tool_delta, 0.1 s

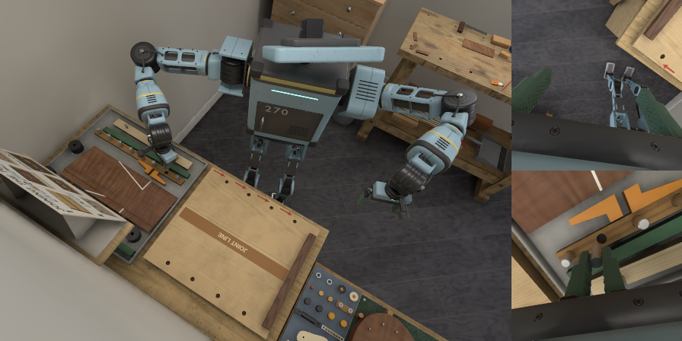R -285 1168 635, -8 99 -8, -70 1 72, 15. L 502 946 390, 0 100 0, -98 0 18, 110. Base. Camera 1267, 8 88 47, 100 -9 0

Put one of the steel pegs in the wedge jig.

R487463479500500500485 L500500500 B500500500
